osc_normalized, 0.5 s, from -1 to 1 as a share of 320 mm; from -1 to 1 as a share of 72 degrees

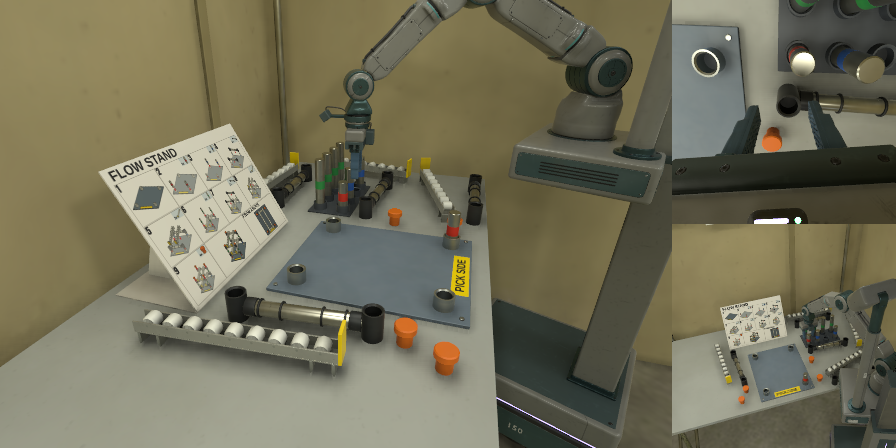R 514 402 887, 1 0 -100, 47 -88 1, 50. Base. Camera -102 1253 1227, 57 -70 -43, -78 -63 0

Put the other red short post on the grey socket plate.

[0.133, -0.006, -0.008, 0.002, 0.002, -0.078, 0.09, 0.000, 0.000, 0.000]
